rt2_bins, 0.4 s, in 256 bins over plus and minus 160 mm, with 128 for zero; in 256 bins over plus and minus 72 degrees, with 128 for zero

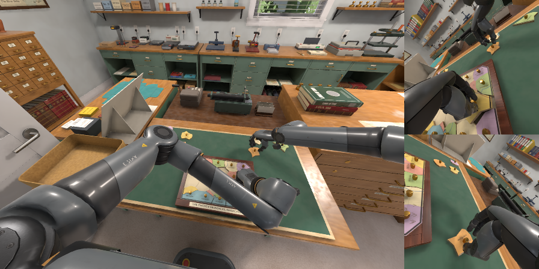R 639 -204 877, 1 0 -100, 71 71 1, 25, tips 17 26 123, 25 68 124, 6 67 124, -13 40 67. L 407 -123 880, 0 8 -100, -91 -41 -3, 2, tips 16 -37 123, 24 -58 125, 6 -53 125, -14 -43 56. Base. Camera 130 12 1441, 70 11 -71, 15 -99 0

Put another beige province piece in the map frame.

0 128 128 115 128 128 128 225 128 131 128 128 125 128 128 125 128 128 128 128 128 126 122 129 127 128 255 128 128 128 128 128 128 128 128 128 128 128 128 128 128 128
